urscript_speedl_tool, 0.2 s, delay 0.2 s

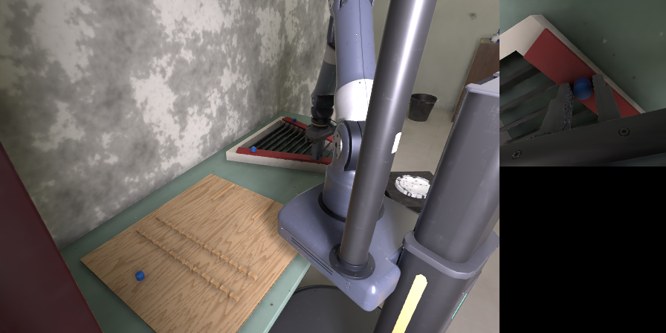R 243 549 958, 0 100 0, -73 0 -69, 26. Base. Camera 615, -1 53 85, 100 3 0

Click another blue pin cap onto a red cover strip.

speedl(in_tool([-0.004, 0.000, -0.047, 0.00, 0.00, 0.00]), a=5)
rq_move(195)
set_base([0.000, 0.000, 0.00])
